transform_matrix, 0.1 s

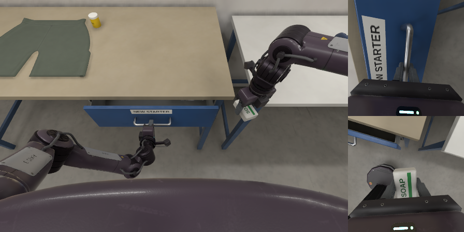R 462 -273 286, 0 0 -100, 34 -94 0, 52. L 508 114 72, 90 0 -43, -43 0 -90, 14. Base. Head 0 60. Camera 126 -1 831, 49 0 -87, 0 -100 0
right matrix: 0.940 0.341 0.000 0.462 0.341 -0.940 0.001 -0.273 0.001 -0.001 -1.000 0.286; gripper: 0.052
left matrix: -0.002 -0.428 0.904 0.508 -1.000 0.004 0.000 0.114 -0.003 -0.904 -0.428 0.072; gripper: 0.014
base: 0.000 0.000 0.000
head: -0.001 1.052

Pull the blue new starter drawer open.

right matrix: 0.940 0.341 0.001 0.461 0.341 -0.940 0.002 -0.273 0.001 -0.001 -1.000 0.287; gripper: 0.040
left matrix: -0.001 -0.426 0.905 0.484 -1.000 0.004 0.000 0.114 -0.004 -0.905 -0.426 0.075; gripper: 0.000
head: -0.002 1.051
